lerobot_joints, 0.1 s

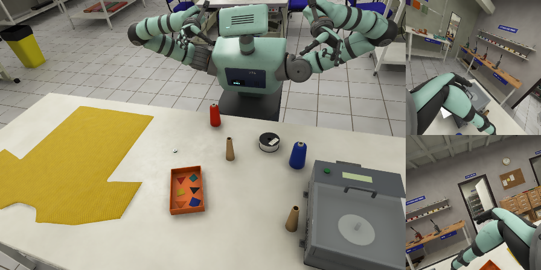R joints 149 83 -70 130 -143 86 -59, 483 -79 1240, 59 76 -27, 80 -54 26, 81, tips 13 -10 103, 18 89 104, 3 90 105. L joints 38 122 40 125 -129 105 -63, 469 278 1202, 85 -39 -36, -38 -92 10, 61, tips 13 11 103, 13 -89 104, 5 -37 62. Torso joints 92. Camera 1198 223 1563, -67 -31 -68, -33 94 -11
{"right_j1.pos": 148.9, "right_j2.pos": 82.7, "right_j3.pos": -69.9, "right_j4.pos": 130.3, "right_j5.pos": -143.5, "right_j6.pos": 85.8, "right_j7.pos": -58.9, "right_grip.pos": 100, "right_thumb_x.pos": 12.6, "right_thumb_y.pos": -10.3, "right_thumb_z.pos": 103.3, "right_index_x.pos": 17.8, "right_index_y.pos": 89.0, "right_index_z.pos": 104.3, "right_middle_x.pos": 3.4, "right_middle_y.pos": 89.6, "right_middle_z.pos": 105.3, "left_j1.pos": 37.6, "left_j2.pos": 121.5, "left_j3.pos": 39.5, "left_j4.pos": 124.7, "left_j5.pos": -129.4, "left_j6.pos": 104.8, "left_j7.pos": -63.0, "left_grip.pos": 75, "left_thumb_x.pos": 12.7, "left_thumb_y.pos": 10.6, "left_thumb_z.pos": 103.2, "left_index_x.pos": 13.1, "left_index_y.pos": -88.8, "left_index_z.pos": 103.9, "left_middle_x.pos": 5.0, "left_middle_y.pos": -36.6, "left_middle_z.pos": 62.5, "t1.pos": 91.7}

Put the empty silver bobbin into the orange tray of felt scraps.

{"right_j1.pos": 149.2, "right_j2.pos": 82.6, "right_j3.pos": -69.9, "right_j4.pos": 130.0, "right_j5.pos": -143.3, "right_j6.pos": 85.9, "right_j7.pos": -59.2, "right_grip.pos": 100, "right_thumb_x.pos": 12.6, "right_thumb_y.pos": -10.3, "right_thumb_z.pos": 103.3, "right_index_x.pos": 17.8, "right_index_y.pos": 89.0, "right_index_z.pos": 104.3, "right_middle_x.pos": 3.4, "right_middle_y.pos": 89.6, "right_middle_z.pos": 105.3, "left_j1.pos": 46.1, "left_j2.pos": 116.9, "left_j3.pos": 28.0, "left_j4.pos": 126.1, "left_j5.pos": -129.7, "left_j6.pos": 102.4, "left_j7.pos": -66.3, "left_grip.pos": 75, "left_thumb_x.pos": 12.7, "left_thumb_y.pos": 10.2, "left_thumb_z.pos": 103.3, "left_index_x.pos": 13.8, "left_index_y.pos": -89.0, "left_index_z.pos": 104.3, "left_middle_x.pos": 4.8, "left_middle_y.pos": -36.1, "left_middle_z.pos": 63.2, "t1.pos": 90.6}
